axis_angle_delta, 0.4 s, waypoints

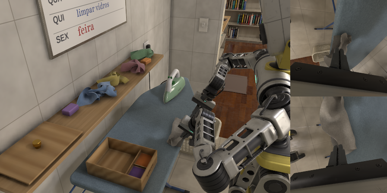R 352 -94 944, 44 29 -85, 89 -5 44, 2. L 366 74 944, 42 -37 -83, 88 -6 47, 2. Base. Camera 236 941 1653, 30 -81 -50, -94 -33 -2

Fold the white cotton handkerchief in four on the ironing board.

right position: 0.2 -2.0 4.6; rotation: 0.11 -0.99 0.04 2.9; gripper: 0.3
left position: -0.1 -0.6 4.7; rotation: 0.32 0.93 0.16 2.8; gripper: 0.3
